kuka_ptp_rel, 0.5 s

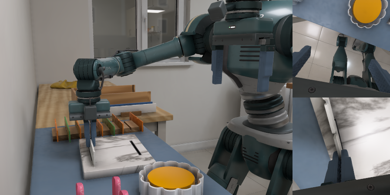R joints 70 32 -76 86 -107 92 -27, 511 -155 53, 0 0 -100, -98 20 0, 3. L joints 103 54 -77 134 -68 101 -98, 299 182 253, 0 0 -100, 0 -100 0, 110. Torso joints 423. Base. Camera 721 576 324, -46 -87 -19, -88 47 0

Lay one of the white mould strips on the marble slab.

R: PTP_REL {A1 -0.10, A2 -0.18, A3 -0.06, A4 -0.53, A5 0.03, A6 -0.13, A7 -0.26}
R: GRIP(16.2)
